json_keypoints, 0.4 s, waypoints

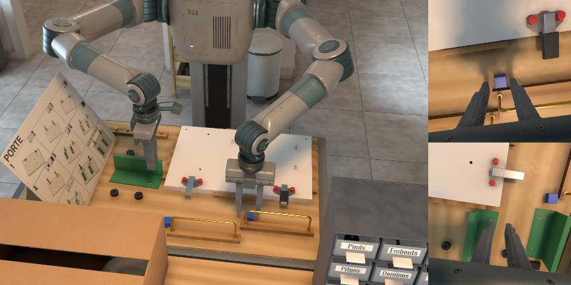R 655 -97 926, 0 0 -100, 100 0 0, 21. L 737 194 857, 0 0 -100, 0 100 0, 40. Base. Camera 1726 241 1935, -76 -11 -65, -14 99 -1
{"right": {"points": [655.5, -97.8, 1045.9, 634.8, -97.5, 926.0, 675.9, -97.5, 925.9]}, "left": {"points": [736.5, 194.5, 976.9, 736.5, 224.5, 856.9, 736.7, 164.3, 856.9]}, "base": [0.0, 0.0, 0.000]}

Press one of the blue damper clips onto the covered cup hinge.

{"right": {"points": [655.5, -97.5, 1045.9, 634.8, -97.3, 926.0, 675.9, -97.3, 925.9]}, "left": {"points": [737.3, 197.2, 961.1, 736.7, 226.8, 841.0, 736.4, 166.6, 841.3]}}
